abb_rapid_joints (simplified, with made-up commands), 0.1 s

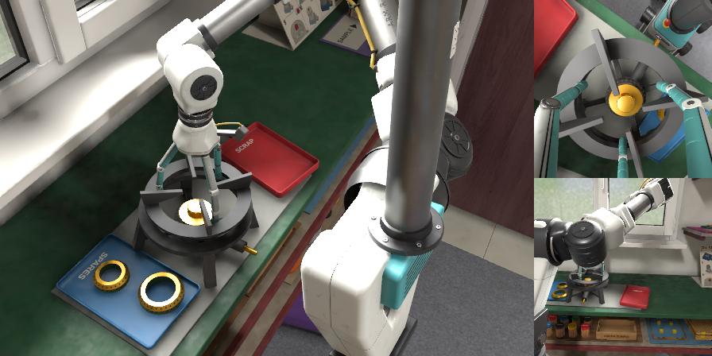R joints -46 142 50 117 -71 62 149, 452 -101 136, 3 5 -100, -10 99 4, 135, tips 0 -76 206, 63 36 206, -64 37 206. Torso joints 245. Base. Camera -58 434 966, 37 -58 -73, -83 -56 2
MoveAbsJ [-45.7,141.6,50.3,116.8,-70.7,62.5,149.0], v10, fine, tool0;
g_MoveTo 135.0;
Set_thumb [0.0,-75.6,205.6];
Set_index [62.9,36.1,206.3];
Set_middle [-63.7,36.8,206.4];
Set_torso [244.7];
Set_base [0.0,0.0,0.0];

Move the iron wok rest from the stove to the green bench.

MoveAbsJ [-43.0,134.9,47.8,117.5,-70.7,65.5,143.1], v300, fine, tool0;
g_MoveTo 174.9;
Set_thumb [0.0,-117.3,190.2];
Set_index [116.3,70.6,177.6];
Set_middle [-117.4,69.6,177.8];
